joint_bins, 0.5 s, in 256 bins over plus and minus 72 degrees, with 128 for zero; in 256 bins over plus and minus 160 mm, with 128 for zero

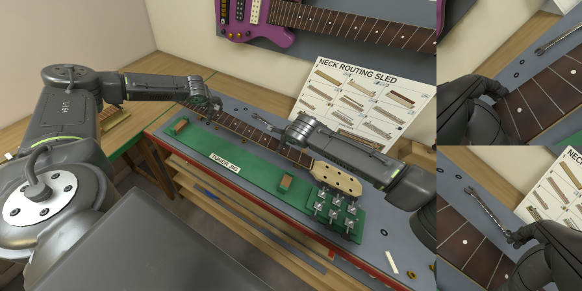R joints 77 10 -96 79 43 -63 81, 588 68 107, -2 12 -99, 100 7 -1, 76, tips 13 -5 105, 20 83 106, 5 83 105, -8 34 55, -18 33 50. L joints 84 67 -103 98 54 -45 53, 567 359 120, 1 1 -100, -100 -7 -1, 61, tips 11 -4 105, 20 -77 106, 5 -77 105, -9 -36 47, -18 -35 43. Torso joints 854. Base. Head 33 52. Camera 119 44 617, 51 34 -79, 55 -84 0

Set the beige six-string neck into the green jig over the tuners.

128 128 129 127 129 130 127 238 128 128 128 128 128 128 128 128 128 128 128 128 128 128 128 128 128 128 128 128 128 129 145 128 128 128 128 128 128 128 128 128 128 128 128 128 128 128 128 128 128 128 128 128
